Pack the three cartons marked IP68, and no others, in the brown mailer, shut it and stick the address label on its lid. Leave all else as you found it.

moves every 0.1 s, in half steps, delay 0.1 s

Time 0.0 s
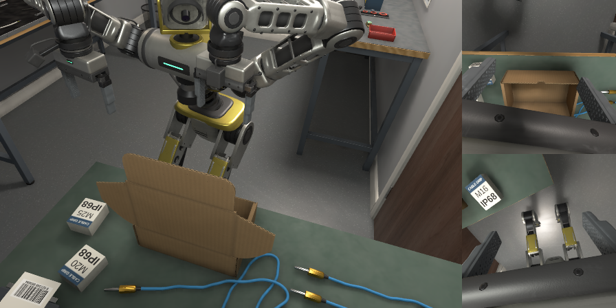C543 R424610405500600500413500550110e384568464 L501605393500600500587500450110e565564425

hold
B500500502
B500500508
B500500517
B500500526
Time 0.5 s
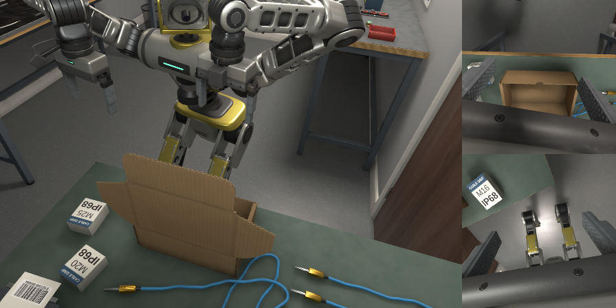C543 R425610404500600500412500548110e384568463 L503605394500600500588500452110e565564426

B500500534
R502500499 B500500541
L503500500 B500500548
B500500555
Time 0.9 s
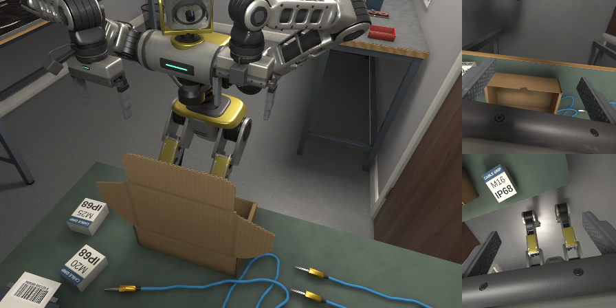C543 R437610398500600500407500536110e389568451 L515605398500600500593500464110e574564438

B500500561
B500500566
B500500571
B500500575
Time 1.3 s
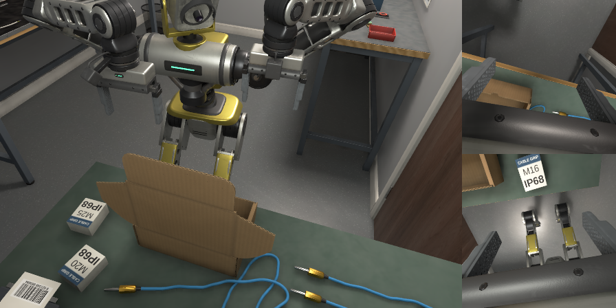C543 R453610393500600500402500520110e396568439 L531605406500600500598500480110e580564453

B500500578
R501500502 B500500580
B500500581
B500500582
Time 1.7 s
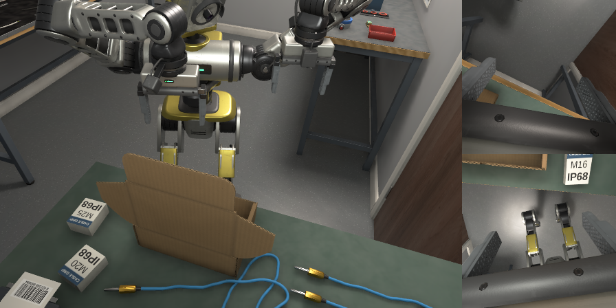C543 R478610390500600500400500496110e411568421 L550605422500600500600500504110e586564479

B500500582
B500500581
B500500578
B500500575
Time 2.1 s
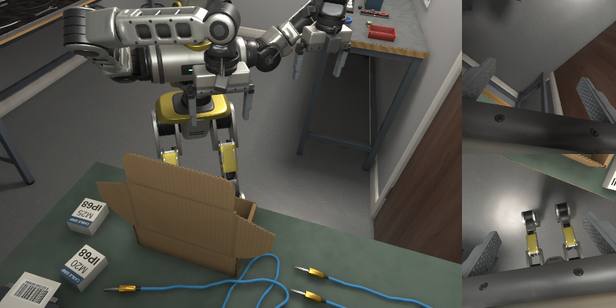C543 R503610394500600500404500471110e430568407 L564605442500600500596500529110e586564507

B500500571
B500500567
B500500561
B500500555
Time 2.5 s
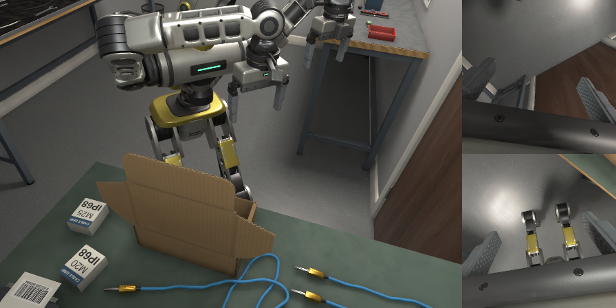C543 R523610402500600500412500452110e449568399 L573605462500600500588500548110e580564530

B500500549
B500500542
R499500498 B500500534
L499500498 B500500525
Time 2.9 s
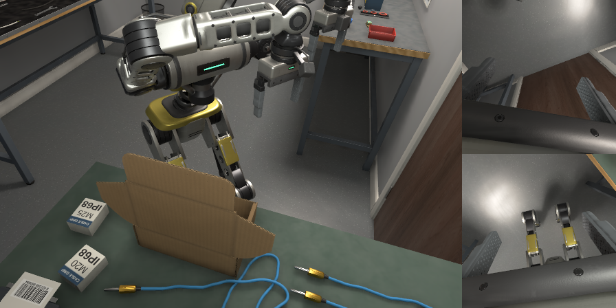C543 R535610409500600500420500440110e464568396 L576605476500600500580500560110e573564546

B500500517
R499500498 B500500509
hold
hold
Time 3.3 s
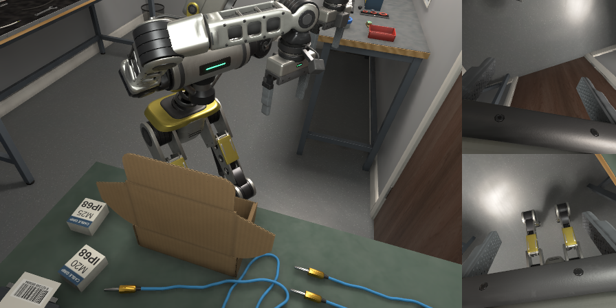C543 R538610412500600500423500436110e469568396 L576605481500600500577500564110e569564551

hold
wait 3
L502500503500498500500
L505498509498496501500
L507498512496494501500e495508517
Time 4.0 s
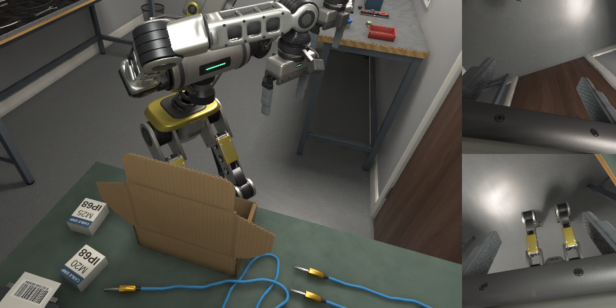C543 R538610412500600500423500436110e469568396 L576605481500600500577500564110e569564551

L510498515496492501500e492508519
L510498520495490504500e494512522
L511498524495488504500e495516527
L514500527492488503500e492520529
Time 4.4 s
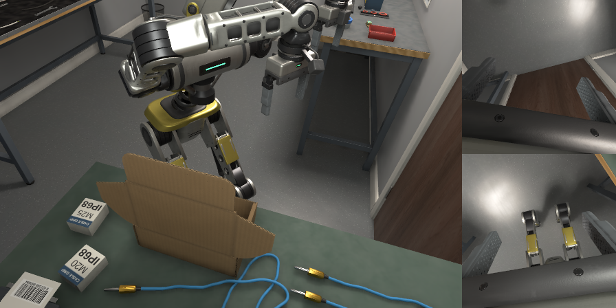C543 R538610412500600500423500436110e469568396 L579604485498600496572504569110e568568557

L513502530491488505500e492524532
L513502530492486506500e493526533
L513504530492486509500e495530532
L513508533492486509500e496536534
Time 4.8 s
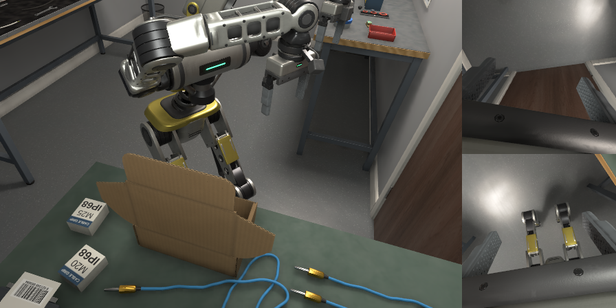C543 R538610412500600500423500436110e469568396 L581605491495599490565511575110e567572562

L512510531490488510500e496540534
L511512530489488511500e499544531
L508516527489488511500e501548530
L506520523490490513500
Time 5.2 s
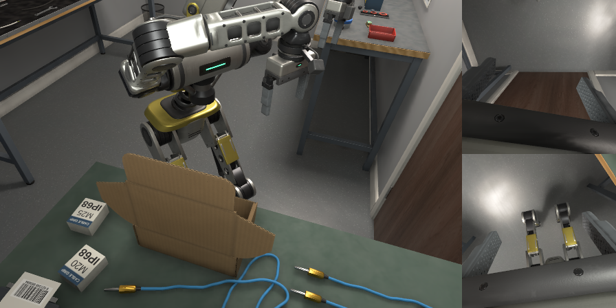C543 R538610412500600500423500436110e469568396 L584607497488598482557522579110e567581570

L505522519490494513500
L504524515488496514500e511552514
L502524509490498516500e517556509
L500524503491500515500e519556505
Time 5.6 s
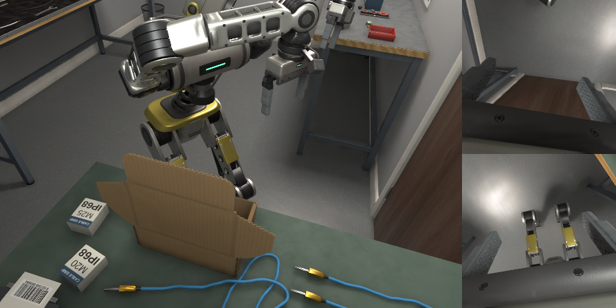C543 R538610412500600500423500436110e469568396 L585611502479594472549534580110e568592575

L496524498493504513500e522552498
L494524492496506514500e527550492
L493522485496506514500e529542485
L496520478497506512500e532538480
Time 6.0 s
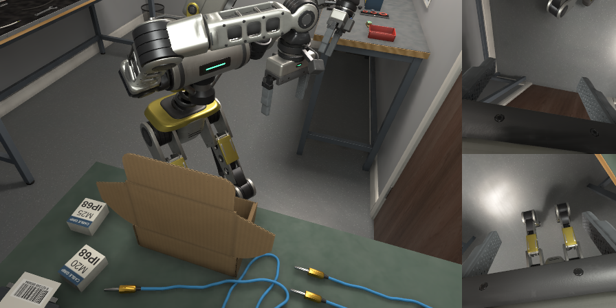C543 R538610412500600500423500436110e469568396 L584617501468589467546544577110e573604574

L496516472500504513500e537536473
L498512461503500513500e546528461
L500510449508494514500e549518452
L505506438514488514500e551506439
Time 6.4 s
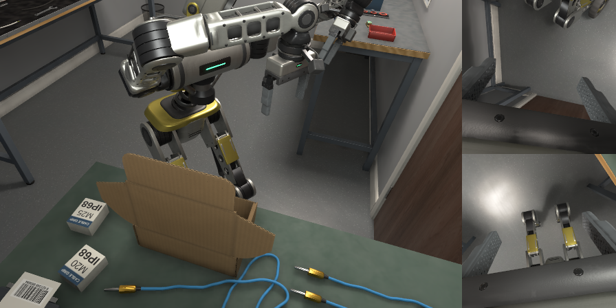C543 R538610412500600500423500436110e469568396 L583620493458585468542549576110e583612565

Re500498500 L506500427520480515500e552494431
L504496421524474511500e548480422
L503492416529468505500e545466414
L501492420532466502500e534456420
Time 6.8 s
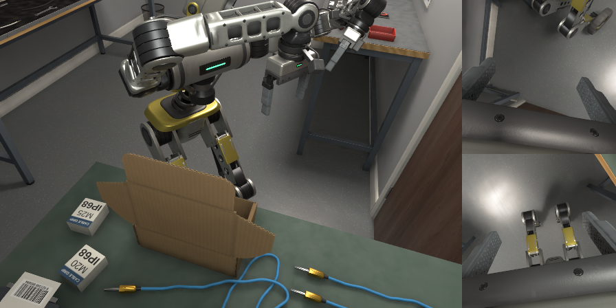C543 R538610412500600500423500436110e469567396 L584620480454585474528541587110e591610553

L502490428532464498500e523450426
L502488435529462492500e514446430
L501488440529462488500e505442438
L503486449524462486500e496440447
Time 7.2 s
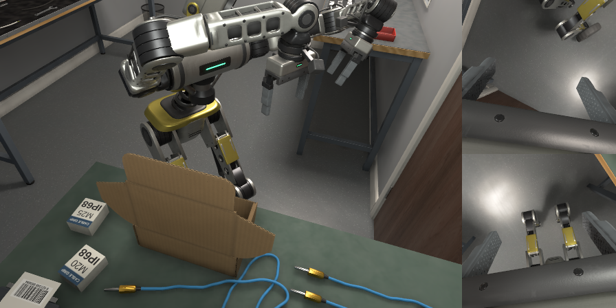C543 R538610412500600500423500436110e469568396 L584618463461591484503518598110e597600536

L507486457522462483500e491444453
L509486463518462481500e488446459
L508484468515466483500e486450466
L509484475512468483500e483456472
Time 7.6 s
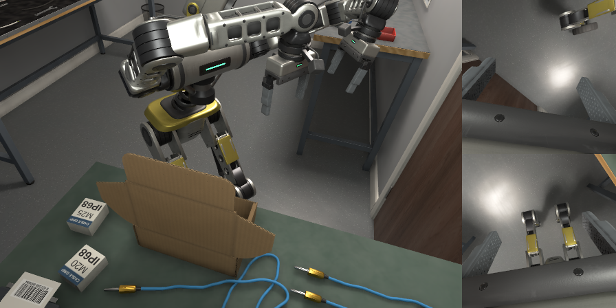C543 R538610412500600500423500436110e469568396 L586615453477597492476502597110e595587526

L510486480509472483500e483462475
L509486483506476485500e482466481
L507486487506480488500e486472486
L507490492504484492500e489480489
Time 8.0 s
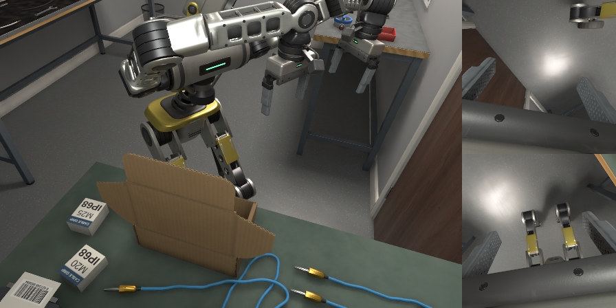C543 R538610412500600500423500436110e469568396 L588612449490599496455499589110e591578520

L505494496502490493500e492486493
L503496498
hold
L500502500500500500500
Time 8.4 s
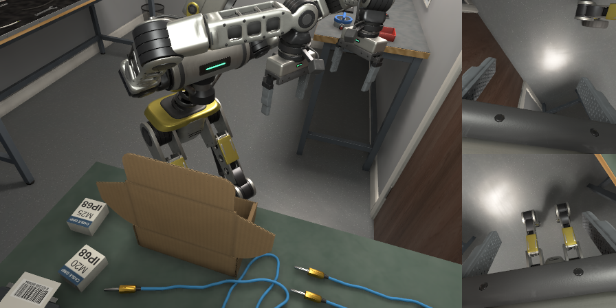C543 R538610412500600500423500436110e469567396 L589610447496600497448500585110e590575518

hold
hold
B502500500
B510500500
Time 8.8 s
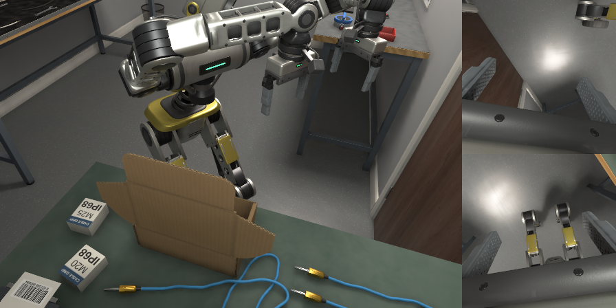C543 R538610412500600500423500436110e469567396 L589610447496600497448500585110e590575518

B524500500
B539500500
B550500500
B557500500
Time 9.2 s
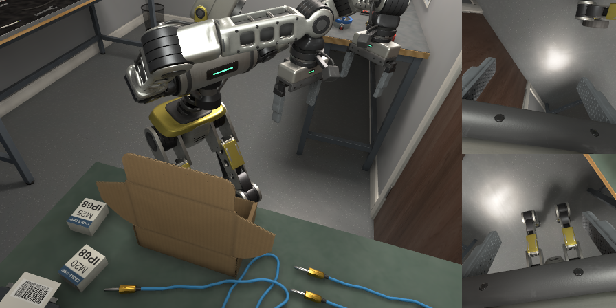C543 R546610402500600500423500436110e475567388 L596610438496600497448500585110e596575511

B558500500
B554500500
B546500500
B534500500
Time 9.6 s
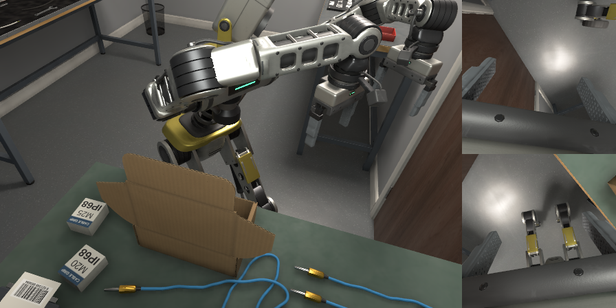C543 R562610383500600500423500436110e490567369 L612611419495600497448500585110e612575492

L498498501 B520500500
B506500499
B499500493
B498500482
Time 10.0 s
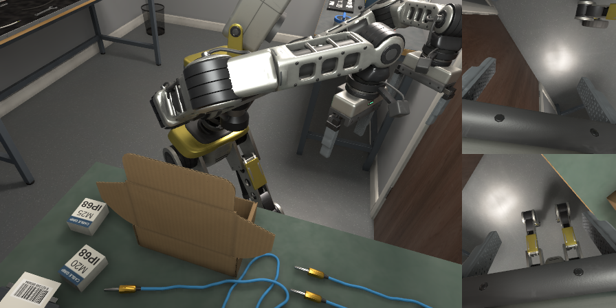C543 R566610377500600500423500437110e497568361 L617610413495600497448500586110e618575484

B500500470
B500500460
R499500498 L499500498 B500500451
B501500443
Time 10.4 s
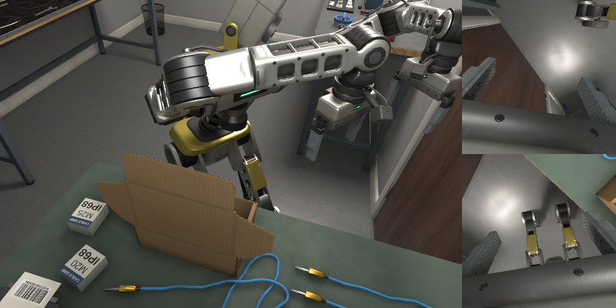C543 R557610372500600500417500445110e489567363 L612610402495600498457500590110e620575475

R499500498 L498500497 B501500436
R499500498 B500500430
B500500426
B500500423
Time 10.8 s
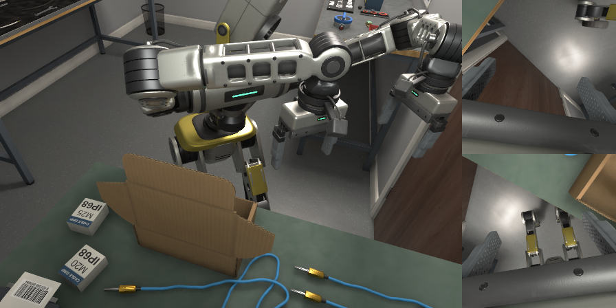C543 R536610362500600500406500465110e465567369 L596610379495600499479500598110e620575445

B500500422
B500500422
B500500424
B500500427
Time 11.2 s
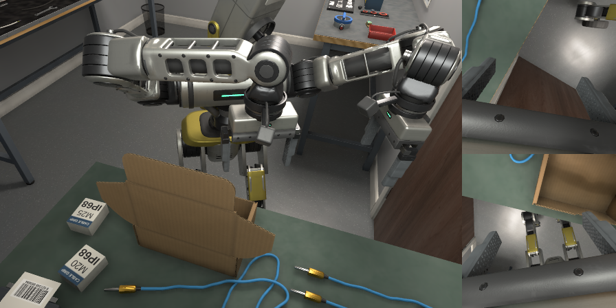C543 R516610357500600500401500485110e450567377 L577610361495600500500500600110e616575425

B500500432
B500500439
B500500447
B500500455
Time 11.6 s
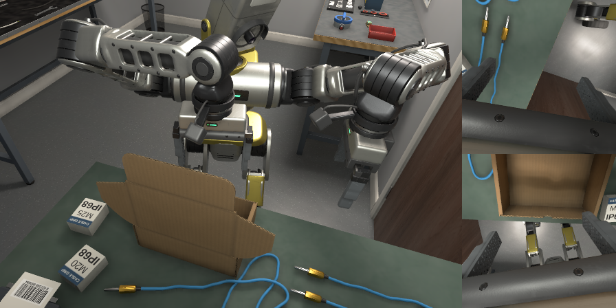C543 R495610357500600500400500505110e435567390 L557610348495600501519500598110e607575402

L503500500 B500500464
B500500475
R503500500 B500500486
L503500500
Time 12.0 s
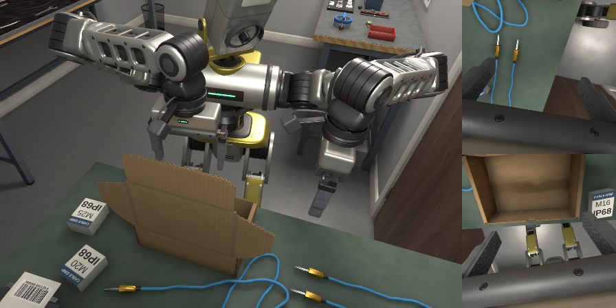C543 R486610358500600500401500515110e428567398 L546610344495600502529500596110e600575391

hold
hold
hold
R485514510 L495500484500500500489
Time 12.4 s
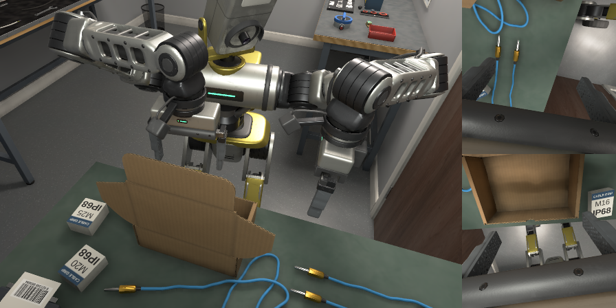C543 R486610358500600500401500515110e428567399 L546610344495600501529500596110e600575390

R465528520500500500493 L491498466500500500460
R444542529 L486496450500500500460
R433550537500502500480 L486496440500500500460
R425554541e418522534 L488498446500500500460
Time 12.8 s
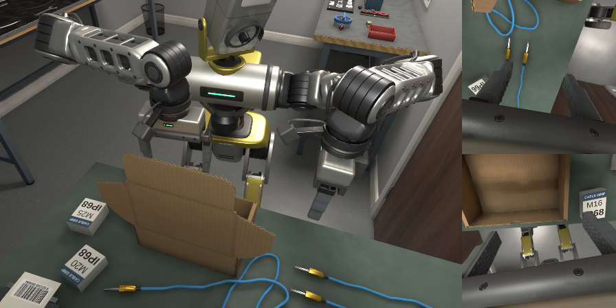C543 R477617363500600500401500515110e419569401 L544610335495600502529500596054e595575386

R424556542500500500466e420524540 L491498459500502500487
R427558542e425530541 L493498478
R430564540503500500493e430538540
R434570536503502500500e437542537 L500500500
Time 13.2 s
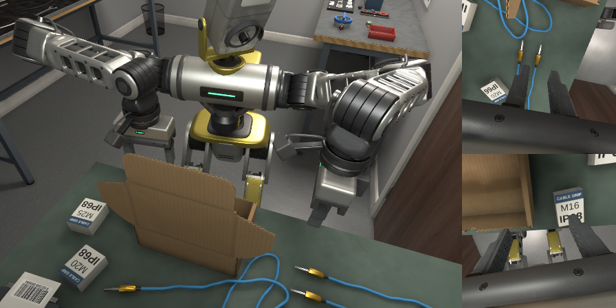C543 R459631373500600500401500516069e398577412 L542609328495600502530499595026e588575381

R443570532e446540535
R457560526
R471546518
R485526510
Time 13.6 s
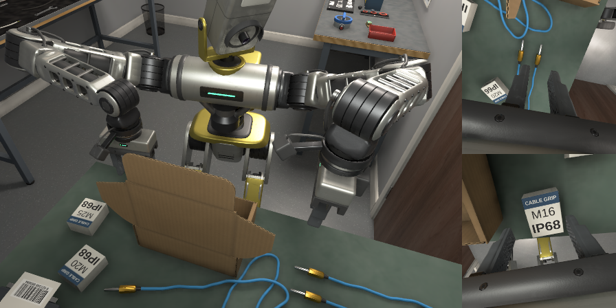C543 R450644379500600500401500517069e390584417 L542609328495600502530500595026e588575381

hold
hold
hold
hold
R499514498
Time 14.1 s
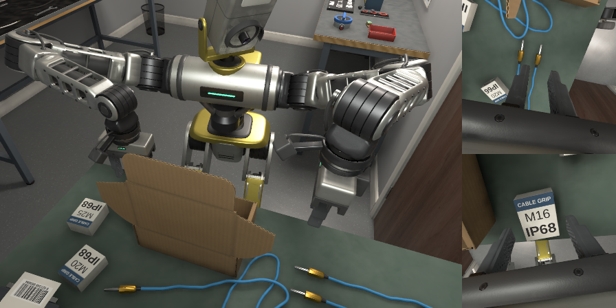C543 R448646380500600500401500517069e388586418 L542609328495600502530500595026e588575381

R499528498500500500497
R500538500
R501540502500500500497
R500538500
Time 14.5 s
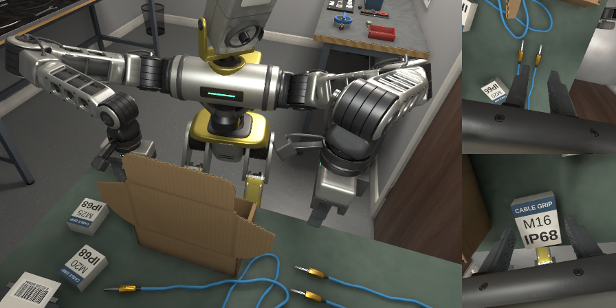C543 R448653380500600501401500517064e387589417 L542609328495600502530500595026e588575381

R502532499499500498497
R500520500
R500506500500500500497
hold
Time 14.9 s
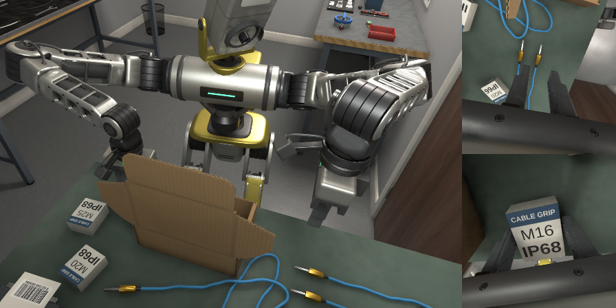C543 R448658379501600500401501517058e387591416 L542609328495600502530500595026e588575381

R500500500498500501497
hold
R500500500500500500497
R500500500e503492500
